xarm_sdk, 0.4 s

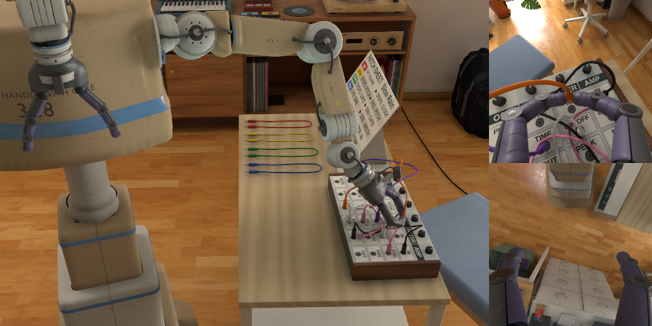R 284 11 1239, 0 0 -100, 0 100 0, 126, tips 0 -74 146, 0 74 147. L 264 739 845, 41 59 -69, 82 -57 0, 5, tips 0 10 129, 0 -11 130. Base. Camera 1145 78 1732, -79 23 -57, 28 96 -2
right.set_servo_cartesian([284.3, 11.1, 1239.3, -179.9, -0.1, -180.0])
right.set_gripper_position(850)
right.move_thumb(0.0, -74.4, 146.1)
right.move_index(0.0, 73.6, 146.7)
left.set_servo_cartesian([263.9, 739.2, 845.3, 179.8, -46.3, 55.5])
left.set_gripper_position(36)
left.move_thumb(0.0, 10.5, 129.3)
left.move_index(0.0, -11.4, 129.7)
base.move(0.0, 0.0, 0.0)

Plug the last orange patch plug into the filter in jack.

right.set_servo_cartesian([284.1, 10.9, 1239.3, -179.8, -0.1, -180.0])
left.set_servo_cartesian([263.7, 738.4, 838.5, 179.8, -46.3, 55.5])
left.set_gripper_position(0)
left.move_thumb(0.0, -7.1, 116.1)
left.move_index(0.0, 15.7, 108.4)
base.move(0.1, 0.0, 0.0)
